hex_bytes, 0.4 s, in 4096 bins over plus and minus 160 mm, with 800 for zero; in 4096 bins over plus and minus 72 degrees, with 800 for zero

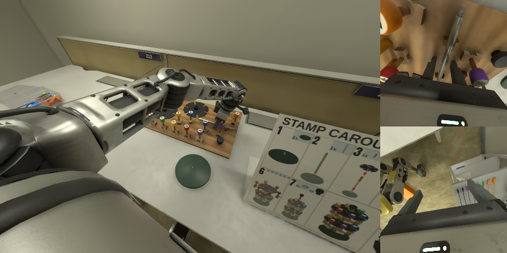R 496 194 -365, 0 100 0, 85 0 -52, 110. L 136 452 475, -22 97 10, -42 0 -91, 34. Base. Head 31 45. Camera 476, 0 70 71, 100 0 0

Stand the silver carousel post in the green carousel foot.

800800800800800800000800800800800800800FF9800800800800800
